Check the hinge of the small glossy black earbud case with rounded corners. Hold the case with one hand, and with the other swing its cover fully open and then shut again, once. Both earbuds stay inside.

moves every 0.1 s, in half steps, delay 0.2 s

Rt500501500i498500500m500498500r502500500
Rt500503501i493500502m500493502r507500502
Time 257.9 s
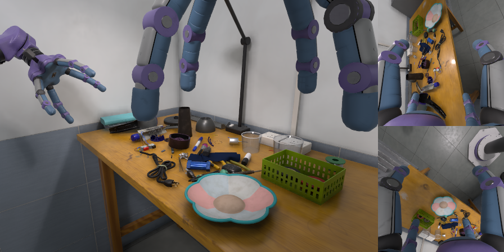C517 R517512313500600500447500585196t500390679i609500679m500609679r391500679 L414537447573565480462515409195t500610679i610500679m500390679r390500679

Rt500520506i487500504m500487504r513500504
Rt500520506i487500504m500487504r513500504
Rt500520505i487500503m500487503r513500503
Rt500520504i487500503m500487503r513500503
Rt500521502i487500502m500487502r513500502
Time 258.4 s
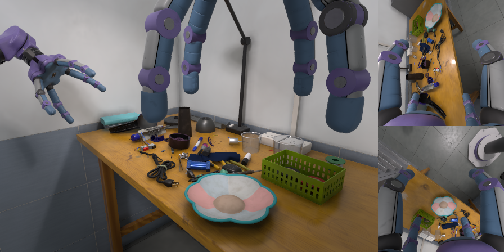C517 R517512313500600500447500585169t500409685i597500683m500597683r403500683 L414537447573565480462515409195t500610679i610500679m500390679r390500679

Rt500521502i487500502m500487502r513500502
Rt500521500i487500501m500487501r513500501
Rt500520499i490500501m500490501r513500501
Rt500521498i492500500m500492500r513500501
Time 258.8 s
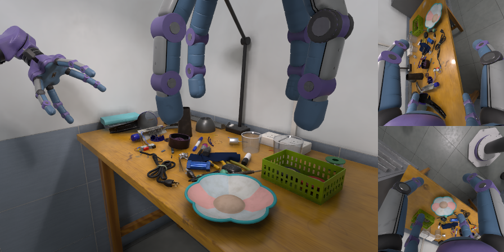C517 R517512313500600500447500585129t500434688i582500685m500582685r418500685 L414537447573565480462515409195t500610679i610500679m500390679r390500679

Rt500522496i494500500m500494500r513500500
Rt500521495i496500499m500496499r513500500
Rt500519494i496500499m500496499r513500499
R501504506503502504500t500516495i497500499m500497499r513500499
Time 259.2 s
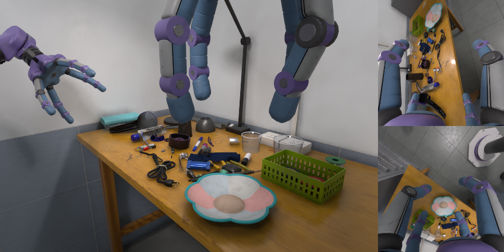C517 R517512313500600500447500585092t500461685i572500686m500572686r434500686 L414537447573565480462515409195t500610679i610500679m500390679r390500679

R502510514509506506500i496500499m500496499r513500498
R507520525518510511500i496500499m500496499r513500498
R511528537527516517500i496500499m500496499r513500498
R517534550536524522500i496500499m500496499r513500497
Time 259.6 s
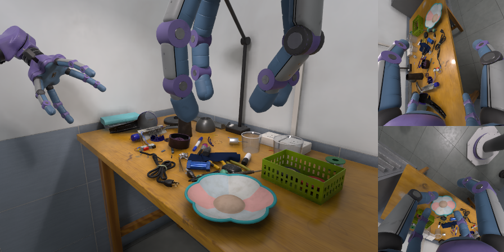C517 R517513316497600505450494586068t500479679i567500684m500567684r449500685 L414537447573565480462515409195t500610679i610500679m500390679r390500679

R521538561545530524500i497500498m500497498r513500496
R523538561551532525500i497500498m500497498r512500496
R521538559553532525500i497500498m500497498r512500495
R513536552553532521500i496500498m500496498r512500495
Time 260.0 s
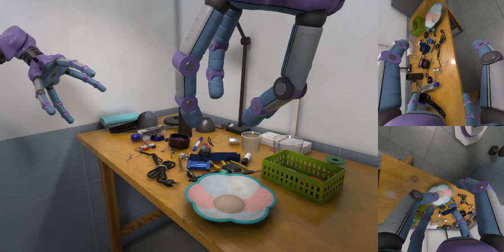C517 R520521328484593533469463588063t500480679i563500683m500563683r465500681 L414537447573565481462515409195t500610679i610500679m500390679r390500679

R508534547552530517500i495500498m500495498r512500495
R501532540550530516500i495500498m500495498r511500494
R500528535545530512500r511500494
R496524533541528511500r511500494
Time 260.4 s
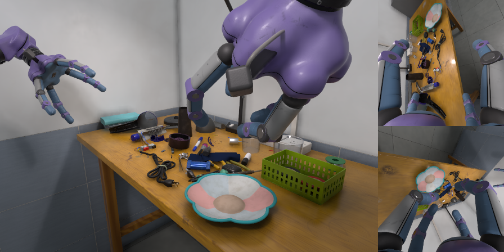C517 R523527339483572568495431572058t500480679i558500680m500558680r479500675 L414537447573565480462515409195t500610679i610500679m500390679r390500679

R495518529538526507500r511500493
R496514523529522505500r510500493
R499512516519520505500r510500493
R498510513515520503500r510500492
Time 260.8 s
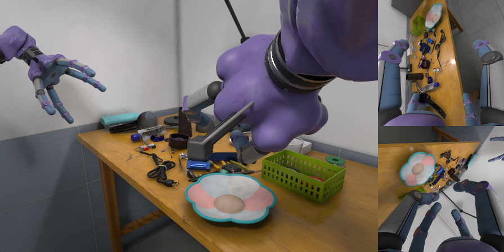C517 R523531346493549587513414549056t500480679i555500679m500555679r492500667 L414537447573565480462515409195t500610679i610500679m500390679r390500679

R498508511514518501500r509500492
R498508511513518502500r509500492
R498508513515518503500r509500491
R499508514515520503500r508500491
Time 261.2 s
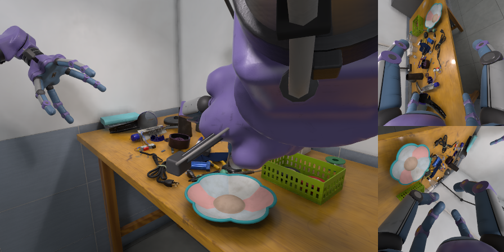C517 R523533349504539592521410537056t500480679i555500679m500555679r503500658 L414537447573565480462515409195t500610679i610500679m500390679r390500679

R498510521515528505500r508500491
R497512527516536509500r507500491
R499514529516542509500r507500491
R501512528512538510500r507500490
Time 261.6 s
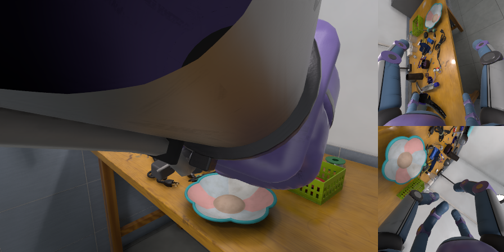C517 R523534353520529593530407523056t500480679i555500679m500555679r513500648 L414537447573565480462515409195t500610679i610500679m500390679r390500679

R498510525506530509500r506500490
R498510523502524510500r506500490
R496510523500522510500r506500490
R498510525500524512500r505500490
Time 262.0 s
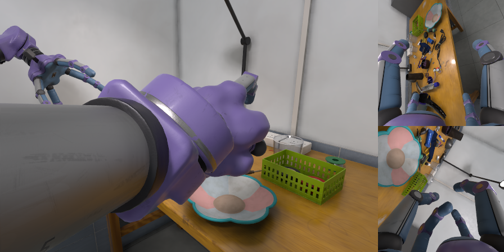C517 R524537358541525588540409508056t500480679i555500679m500555679r520500636 L414537447573565480462515409195t500610679i610500679m500390679r390500679

R498512535497528517500r504500491
R496514545492532522500r502500493
R495516554487532527500r501500494
R496518560483530531500r500500495
